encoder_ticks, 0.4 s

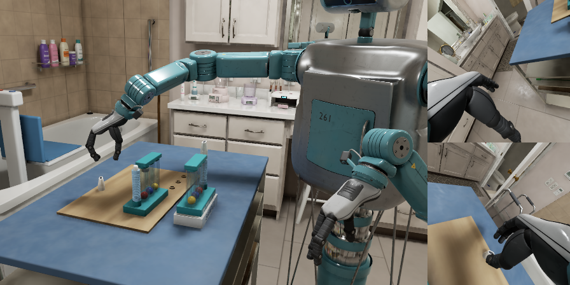R joints 96 49 -101 70 59 -58 64, 652 -418 912, -1 0 -100, 86 -50 -1, 38, tips 15 20 125, 24 73 125, 6 73 125. L joints 12 16 -11 137 8 -101 20, 419 215 878, 0 0 -100, -100 0 0, 96, tips 15 12 123, 21 -106 124, 4 -106 125. Torso joints 283. Base. Camera 970 559 1267, -56 -77 -29, -81 58 4
3140,2604,900,2845,2723,1392,2782,38,15,20,125,24,73,125,6,73,125,2188,2235,1923,3610,2134,896,2273,96,15,12,123,21,-106,124,4,-106,125,283,0,0,2048

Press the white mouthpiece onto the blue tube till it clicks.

3055,2587,904,2692,2794,1556,2606,38,15,20,125,24,74,125,6,73,125,2185,2235,1923,3608,2133,900,2273,96,15,12,123,21,-106,124,4,-106,125,284,0,0,2048
